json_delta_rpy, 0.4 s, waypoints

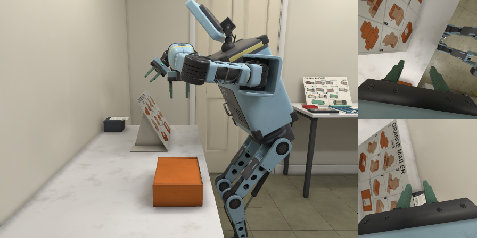R 522 -175 1103, 69 39 -61, 69 -11 71, 30. L 382 96 1034, 0 0 -100, -100 0 0, 66. Base. Camera 547 1387 1223, -12 -97 -23, -99 13 -1

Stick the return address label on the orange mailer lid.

{"right": {"position": {"x": 0.1, "y": -0.1, "z": -0.1}}, "left": {"position": {"x": 0.0, "y": -0.1, "z": 0.0}}, "base": {"forward": 12.2, "left": -55.4, "turn_left": 0.7}}
